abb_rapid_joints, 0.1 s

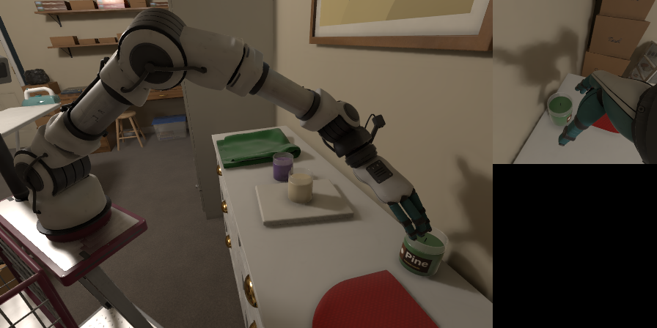R joints 75 50 27 77 101 -48 -45, 612 -838 141, 33 -32 -89, -70 -71 0, 96, tips 15 -12 123, 21 105 125, 4 106 125, -13 107 122. Camera 74 -806 497, 73 50 -46, 54 -84 -5
MoveAbsJ [75.0,50.1,27.3,76.7,100.6,-47.7,-44.7], vmax, fine, tool0;
g_MoveTo 96.0;
Set_thumb [14.8,-12.0,123.0];
Set_index [21.0,104.8,124.5];
Set_middle [4.2,106.4,125.2];
Set_ring [-12.6,107.1,121.7];

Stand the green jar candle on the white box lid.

MoveAbsJ [75.3,54.1,26.8,70.4,101.2,-47.3,-47.1], vmax, fine, tool0;
Set_thumb [14.8,-12.1,123.3];
Set_index [21.0,105.9,124.4];
Set_middle [4.5,106.4,125.1];
